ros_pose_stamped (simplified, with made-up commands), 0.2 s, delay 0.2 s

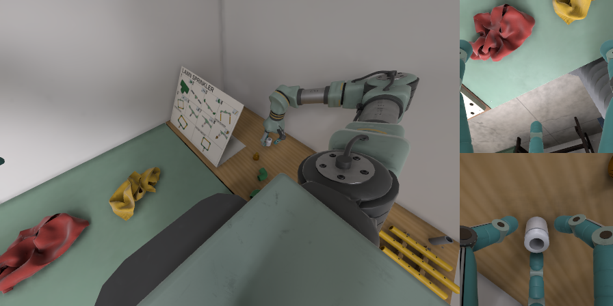R 335 -534 29, 0 0 -100, 86 50 0, 47, tips 0 -32 146, 27 16 147, -27 16 146. L 486 253 368, 0 0 -100, 0 -100 0, 142, tips 0 82 147, 71 -41 147, -71 -41 147. Base. Head -41 53. Camera 81 -51 599, 45 -40 -80, -66 -75 0
right_pose: {position: {x: 0.3352, y: -0.5344, z: 0.0288}, orientation: {x: -0.498, y: -0.867, z: 0.000, w: 0.000}}
right_gripper: {position: 0.0473}
right_thumb: {thumb_x: 0.0000, thumb_y: -0.0320, thumb_z: 0.1463}
right_index: {index_x: 0.0274, index_y: 0.0157, index_z: 0.1467}
right_middle: {middle_x: -0.0270, middle_y: 0.0159, middle_z: 0.1463}
left_pose: {position: {x: 0.4856, y: 0.2526, z: 0.3675}, orientation: {x: -1.000, y: 0.000, z: 0.001, w: 0.000}}
left_gripper: {position: 0.1421}
left_thumb: {thumb_x: 0.0000, thumb_y: 0.0820, thumb_z: 0.1466}
left_index: {index_x: 0.0711, index_y: -0.0411, index_z: 0.1465}
left_middle: {middle_x: -0.0711, middle_y: -0.0411, middle_z: 0.1465}
base: {forward: 0.0000, left: 0.0000, turn_left: 0.000}
head: {pan: -0.721, tilt: 0.919}

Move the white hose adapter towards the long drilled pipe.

right_pose: {position: {x: 0.3352, y: -0.5344, z: 0.0286}, orientation: {x: -0.499, y: -0.867, z: 0.000, w: 0.000}}
right_gripper: {position: 0.0368}
right_thumb: {thumb_x: 0.0000, thumb_y: -0.0280, thumb_z: 0.1463}
right_index: {index_x: 0.0216, index_y: 0.0124, index_z: 0.1467}
right_middle: {middle_x: -0.0230, middle_y: 0.0139, middle_z: 0.1463}
left_pose: {position: {x: 0.4854, y: 0.2527, z: 0.3677}, orientation: {x: -1.000, y: 0.000, z: 0.001, w: 0.000}}
base: {forward: -0.0001, left: 0.0000, turn_left: 0.000}
